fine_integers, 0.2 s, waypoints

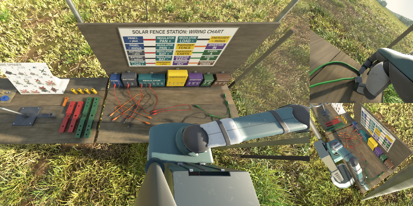R 176 -555 8, 14 0 -99, -2 -100 0, 3, tips 17 32 110, 19 57 111, 7 44 67. Base. Head 0 64. Camera 2 173 899, 44 0 -90, 0 -100 0
17637,-55536,822,31333,-315,2241,315,1690,3238,11028,1851,5669,11137,669,4438,6665,0,0,0,13,11158

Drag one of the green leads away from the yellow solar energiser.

17633,-54656,804,31341,-253,2235,3799,1447,1031,11537,1529,8466,11641,668,4353,7308,-2,0,1,12,11157
